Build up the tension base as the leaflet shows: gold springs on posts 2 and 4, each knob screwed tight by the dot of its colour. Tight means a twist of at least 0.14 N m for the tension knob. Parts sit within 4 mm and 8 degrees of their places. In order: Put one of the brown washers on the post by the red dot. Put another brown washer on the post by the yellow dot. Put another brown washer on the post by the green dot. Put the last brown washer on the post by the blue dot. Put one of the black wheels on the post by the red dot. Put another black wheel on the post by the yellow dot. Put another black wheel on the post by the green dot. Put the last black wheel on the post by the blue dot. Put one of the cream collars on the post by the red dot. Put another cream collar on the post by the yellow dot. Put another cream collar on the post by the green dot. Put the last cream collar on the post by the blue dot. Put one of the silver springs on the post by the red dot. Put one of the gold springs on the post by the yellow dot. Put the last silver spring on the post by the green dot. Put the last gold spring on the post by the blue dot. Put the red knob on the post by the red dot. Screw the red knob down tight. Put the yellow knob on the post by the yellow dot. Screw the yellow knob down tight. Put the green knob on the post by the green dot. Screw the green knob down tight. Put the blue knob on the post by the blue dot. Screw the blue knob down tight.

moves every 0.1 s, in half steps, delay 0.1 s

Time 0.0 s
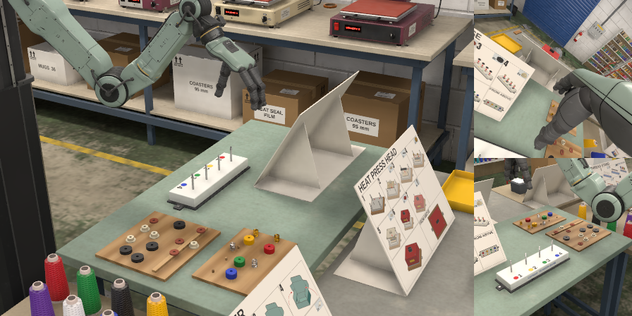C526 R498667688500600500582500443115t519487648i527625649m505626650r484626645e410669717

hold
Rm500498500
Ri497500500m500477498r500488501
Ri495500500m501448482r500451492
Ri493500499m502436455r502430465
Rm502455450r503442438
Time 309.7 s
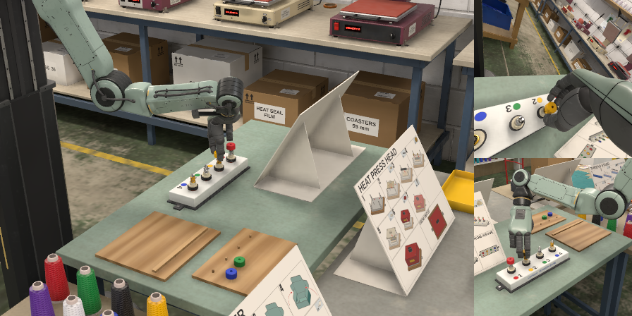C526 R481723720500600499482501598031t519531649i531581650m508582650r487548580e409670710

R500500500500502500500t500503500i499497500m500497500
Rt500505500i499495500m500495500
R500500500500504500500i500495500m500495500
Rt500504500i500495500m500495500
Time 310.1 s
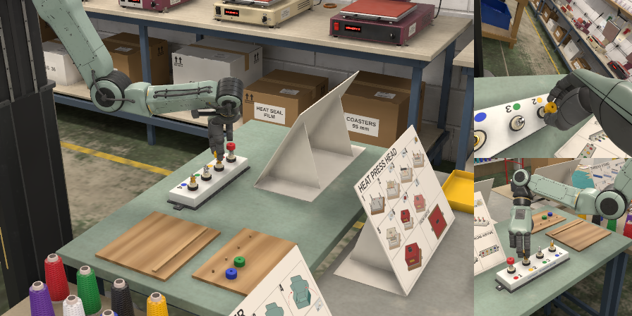C526 R482723720500600499483501599024t519535649i530578650m508578650r487548580e408670710

R500500500500504500500t500504500i500500499m500494500
Rt500501499i500498499m500498499
R499500497500504500500t501506498i499496499m500497498r500500498
R498500499500510500500t501510497i499494499m500495497r500500496
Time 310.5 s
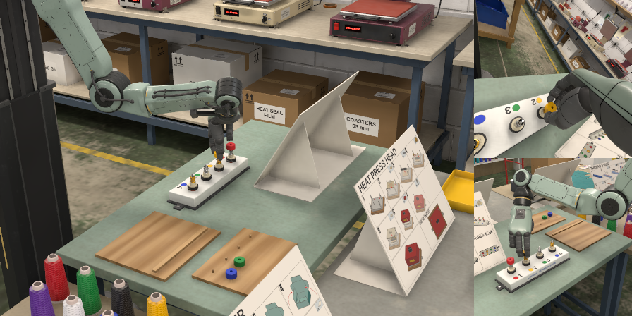C526 R482723720500600499486500599021t519536649i531576650m508576650r487548580e408670710

R498500499500538500500t501508498i499495499m500495498
R498500499500570500500t501509498r500500496
R498500499501586498500i499495499m500495498r500500497
R498500499501588498500t502511497i499494498r500500497
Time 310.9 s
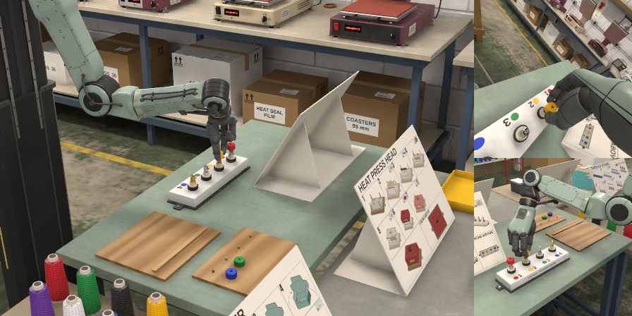C526 R481723720499600500523501597020t519537648i531576650m508576650r487548575e400673711

R497500501500584500500m500494497r500501497
R497500501498580499500r500501497
R497500501499574497500r500501497
R497498501499568497500
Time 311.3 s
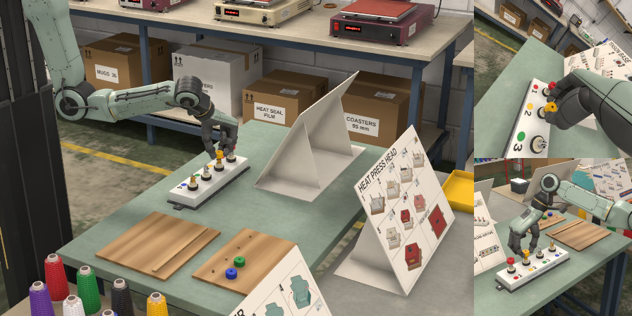C526 R481723720499600500576501565019t519537648i531576650m508576649r487549571e381678716

R497498501499564497500r500501498
R499500502499560497500
R499498502500558500500
R499498502500556500500r500502499
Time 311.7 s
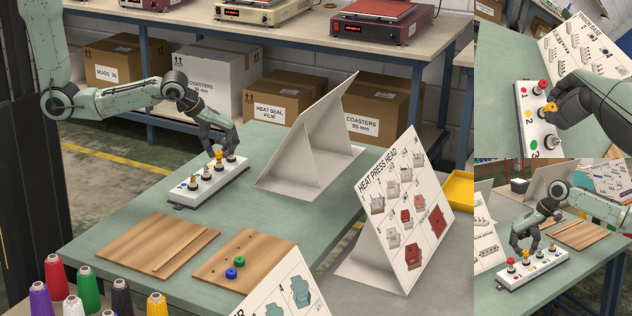C526 R481723721500600500598500522019t519538648i531576650m508576649r487550568e369679719

R499498502498556499500
R499498502498556499500
R499498502498554499500
R499498502500554500500
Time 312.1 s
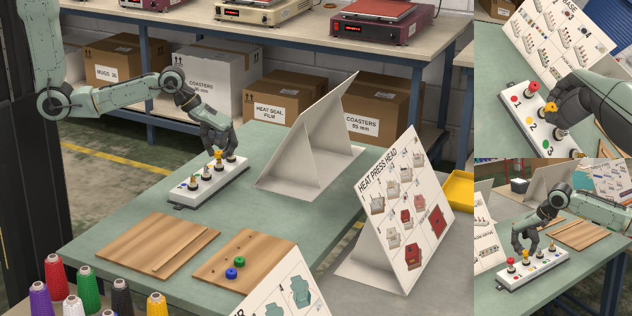C526 R481723721500600500598500479019t520538648i531576650m508576649r487552567e366679720

R499498502500556500500
R499498502500558500500
R501498503499562502500
R501498503499566502500
